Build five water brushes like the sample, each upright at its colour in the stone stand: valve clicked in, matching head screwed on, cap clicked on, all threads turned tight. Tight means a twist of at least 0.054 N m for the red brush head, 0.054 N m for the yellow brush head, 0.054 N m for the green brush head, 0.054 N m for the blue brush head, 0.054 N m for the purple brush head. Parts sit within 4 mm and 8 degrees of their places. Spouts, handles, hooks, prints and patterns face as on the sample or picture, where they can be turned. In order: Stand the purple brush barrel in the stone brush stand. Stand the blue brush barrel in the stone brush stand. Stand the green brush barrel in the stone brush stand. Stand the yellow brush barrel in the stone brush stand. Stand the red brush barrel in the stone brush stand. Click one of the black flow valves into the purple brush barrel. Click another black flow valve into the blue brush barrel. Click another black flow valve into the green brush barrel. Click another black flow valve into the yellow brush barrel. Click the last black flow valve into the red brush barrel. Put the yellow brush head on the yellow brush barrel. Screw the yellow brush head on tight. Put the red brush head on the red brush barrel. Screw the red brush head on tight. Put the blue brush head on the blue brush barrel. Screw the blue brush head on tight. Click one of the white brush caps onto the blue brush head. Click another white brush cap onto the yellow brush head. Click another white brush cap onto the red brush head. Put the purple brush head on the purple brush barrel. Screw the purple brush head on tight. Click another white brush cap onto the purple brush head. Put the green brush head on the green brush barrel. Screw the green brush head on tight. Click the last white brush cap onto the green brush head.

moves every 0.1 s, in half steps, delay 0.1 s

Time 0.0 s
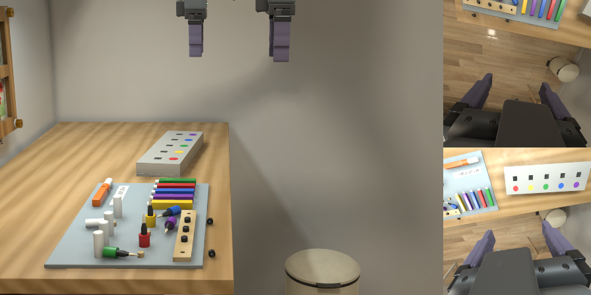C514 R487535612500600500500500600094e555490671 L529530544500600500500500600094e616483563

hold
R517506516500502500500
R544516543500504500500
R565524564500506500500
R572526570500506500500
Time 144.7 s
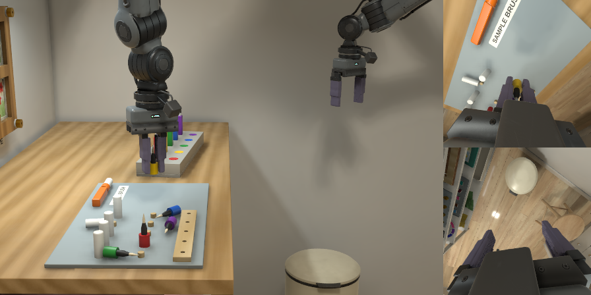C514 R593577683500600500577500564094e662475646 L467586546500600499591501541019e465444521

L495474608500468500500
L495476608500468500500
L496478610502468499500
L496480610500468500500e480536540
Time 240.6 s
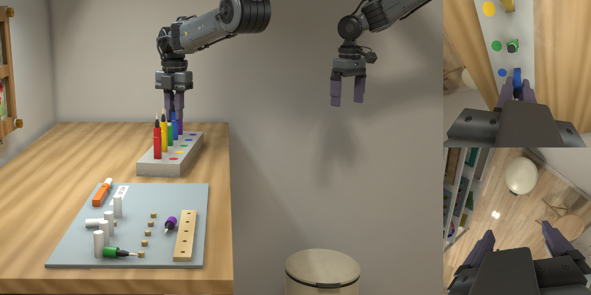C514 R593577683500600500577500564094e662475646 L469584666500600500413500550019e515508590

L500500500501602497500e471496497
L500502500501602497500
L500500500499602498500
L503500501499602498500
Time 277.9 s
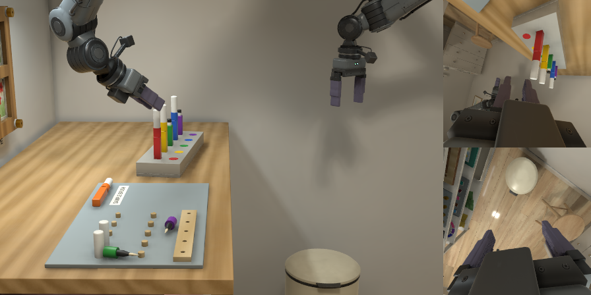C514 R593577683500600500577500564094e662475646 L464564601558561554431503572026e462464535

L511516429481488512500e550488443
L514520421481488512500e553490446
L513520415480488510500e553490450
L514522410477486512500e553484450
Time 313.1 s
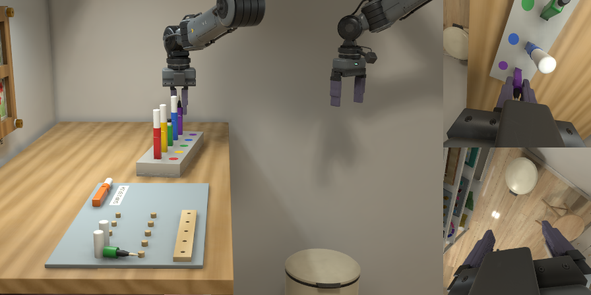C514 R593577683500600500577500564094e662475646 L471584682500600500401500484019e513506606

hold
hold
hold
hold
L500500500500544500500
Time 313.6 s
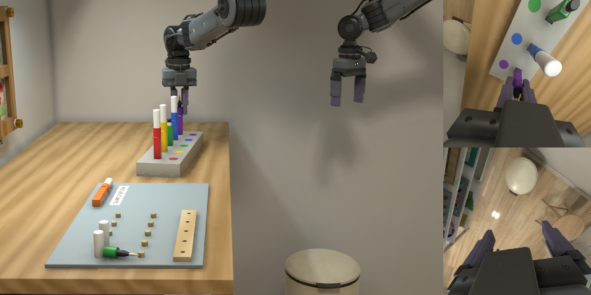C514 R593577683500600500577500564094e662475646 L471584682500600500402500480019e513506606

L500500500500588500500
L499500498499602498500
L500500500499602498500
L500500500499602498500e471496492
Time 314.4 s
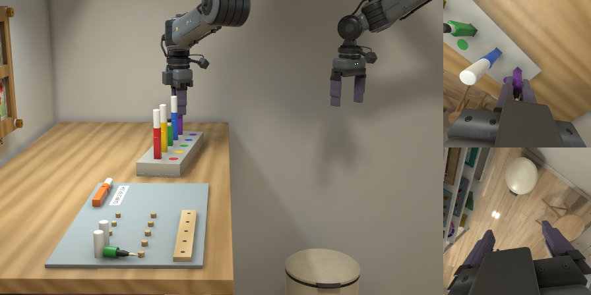C514 R593577683500600500577500564094e662475646 L471584682500600500456500590019e504505602

L500500500499602498500
L500500500499602498500
L500500500499602498500
L500500500499602498500
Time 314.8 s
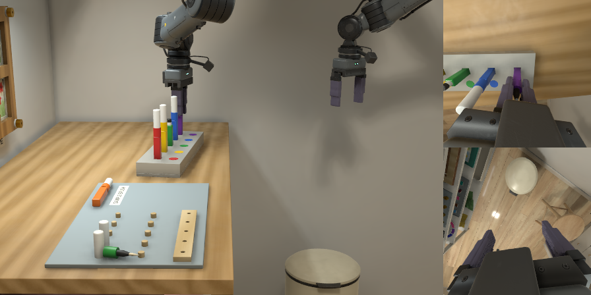C514 R593577683500600500577500564094e662475646 L471584682500600500533500594019e496502604

L499500498500602500500
L500500500500602500500
L500500500499602498500
L500500500499602498500
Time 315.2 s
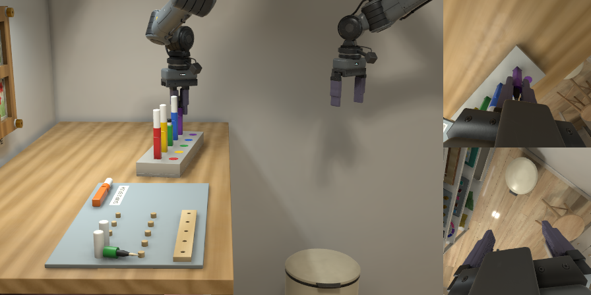C514 R593577683500600500577500564094e662475646 L471585682499600500594501534019e486498606

L500500500500602500500
L502500499500602500500
L502500499499602498500
L500500500499602498500
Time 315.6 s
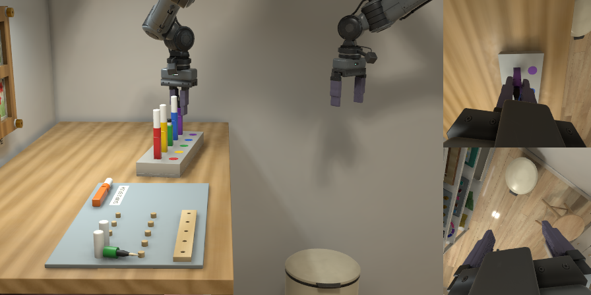C514 R593577683500600500577500564094e662475646 L471585682499600500591501458019e478493609

L502500499499602498500
L502500499500602500500
L502500499500602500500
L500500500499602498500
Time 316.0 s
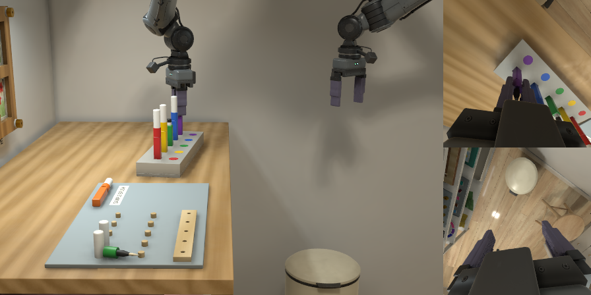C514 R593577683500600500577500564094e662475646 L471585682499600501534501406019e472487612

L500500500499602498500
L502500499500602500500
L502500499500602500500
L502500499498602501500
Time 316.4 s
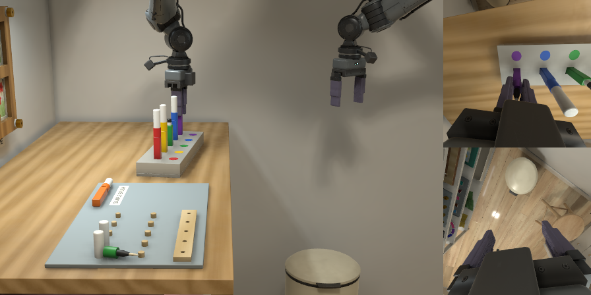C514 R593577683500600500577500564094e662475646 L471585682500600501467501406019e468482615

L500500500498602501500
L500500500499604498500
L500500500499604498500
L502500499500604500500
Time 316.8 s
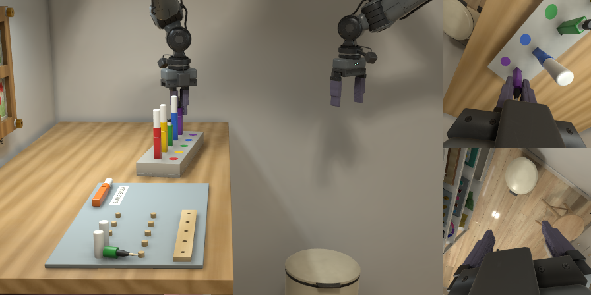C514 R593577683500600500577500564094e662475646 L471585682500600500406500466019e465476619

L502500499500596500500
L500500500500560500504
L501498502500522500500
hold
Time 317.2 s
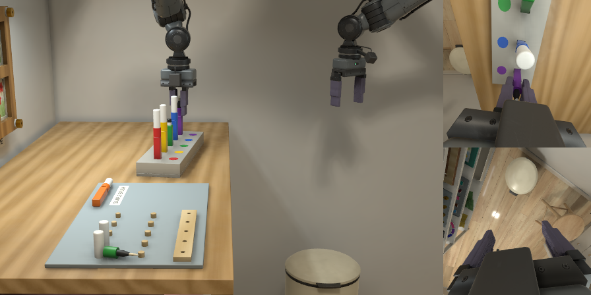C514 R593577683500600500577500564094e662475646 L471585682500600500402500520019e463471623

hold
L501500502500500500504
hold
hold
L502500499502502499510
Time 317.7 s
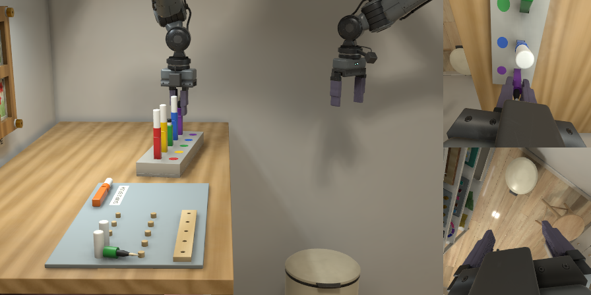C514 R593577683500600500577500564094e662475646 L471585682500600500402500521019e464471623

hold
hold
hold
hold
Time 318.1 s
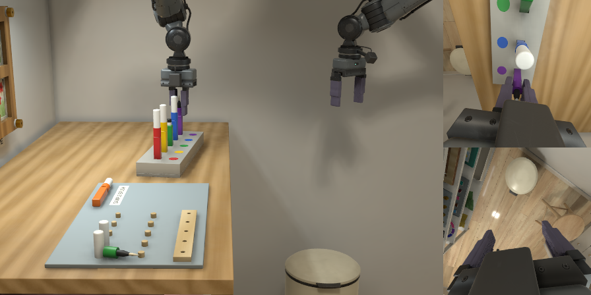C514 R593577683500600500577500564094e662475646 L471585682500600500402500521028e463471623

L498498501
hold
hold
hold
L500470500
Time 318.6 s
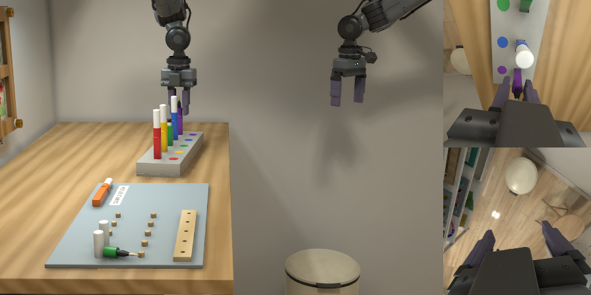C514 R593577683500600500577500564094e662475646 L471585682500600501402500521029e463471623

L499438498500496500500
L495424489500484500500
L498428474499472498500
L496438453497466499500e458474449
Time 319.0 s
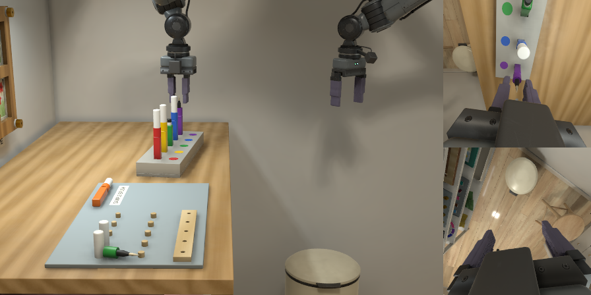C514 R593577683500600500577500564094e662475646 L471574681500600501401500516029e457466619

L494448436498464501500
L492460423500464500500
L491472412500464500500
L489480404499462498500
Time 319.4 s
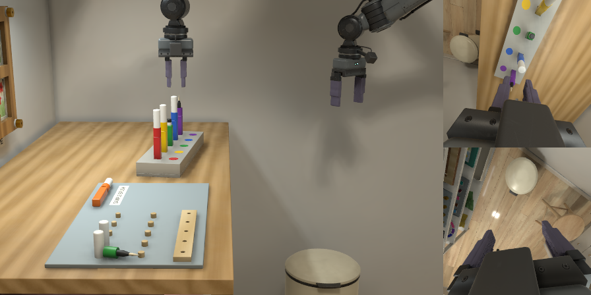C514 R593577683500600500577500564094e662475646 L470562668500600501401500490029e448462605

L489486400499462498500
L489492395500464500500
L491496395500466500500
L490500393497466499500
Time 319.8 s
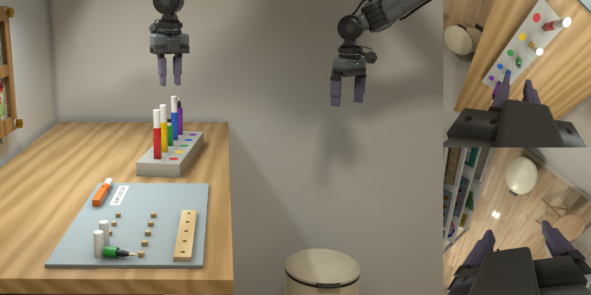C514 R593577683500600500577500564094e662475646 L467558646500600501408500462029e444460582

L489502395499466498500
L489506395500468500500
L490508393500468500500
L491508395500468500500
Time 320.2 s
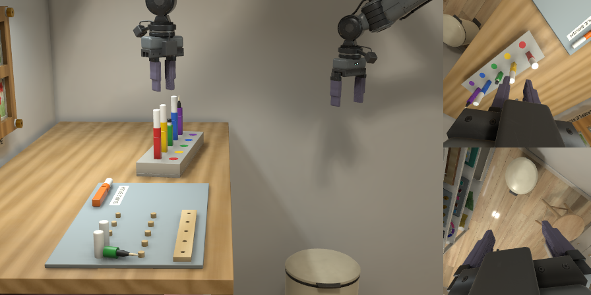C514 R593577683500600500577500564094e662475646 L465558623500600500420500440029e445456559

L488510394500468500500
L488512394500468500500
L491514395500470500500
L492514396500470500500
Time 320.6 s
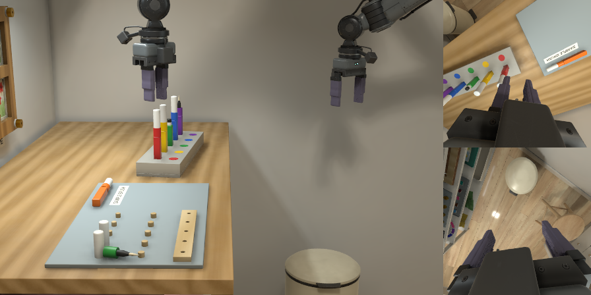C514 R593577683500600500577500564094e662475646 L463561599500600500438500422029e451448539

L489516395500468500500
L489518395500468500500
L489518395500470500500
L489518395500470500500
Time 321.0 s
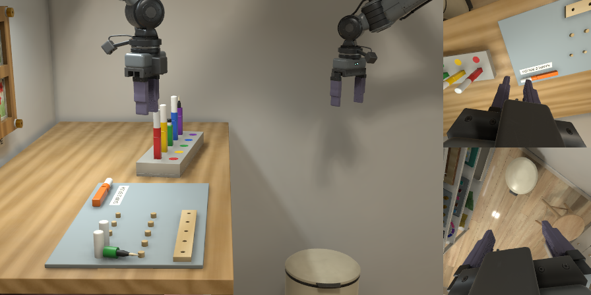C514 R593577683500600500577500564094e662475646 L460564576500600500458500409029e459438525

L489520395500468500500
L492522396500468500500
L490522397500470500500
L490522397500470500500
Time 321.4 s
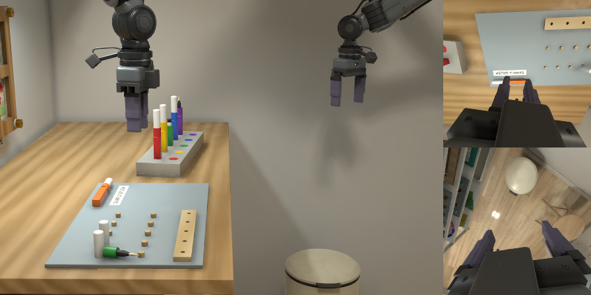C514 R593577683500600500577500564094e662475646 L458569553500600500481500402029e464431519

L488522398500468500500
L490524397500466500500
L490526397500468500500
L491528399500468500500
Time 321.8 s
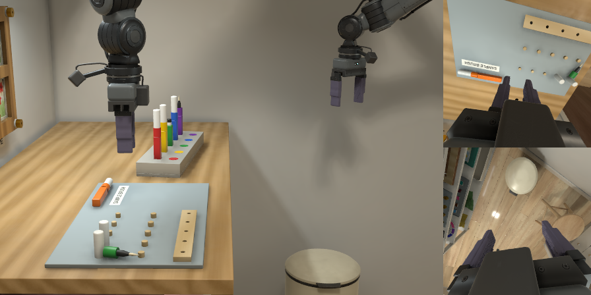C514 R593577683500600500577500564094e662475646 L456574530500600500506500400029e466430517

L491530399498466501500
L490530402499464503500
L489530404501464502500
L491532408500464500500e496556518
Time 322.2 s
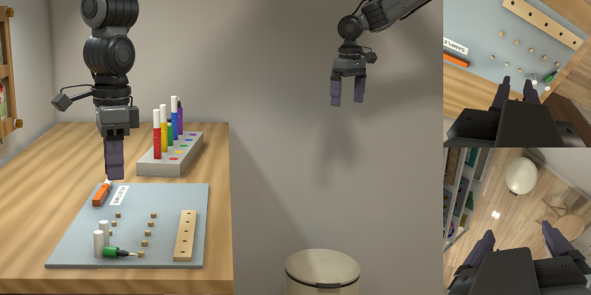C514 R593577683500600500577500564094e662475646 L453581508500600500532500405029e465436518

L491532417498464501500e500564518
L489532431498464501500
L496532439498464501500
L496526462500468500500
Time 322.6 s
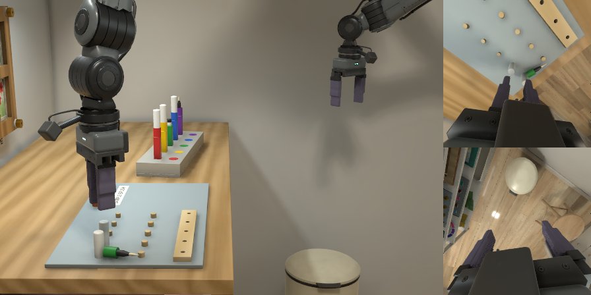C514 R593577683500600500577500564094e662475646 L452587491500600500553500415029e466450522

L499520480500476500500
L498510492498488501500
hold
hold
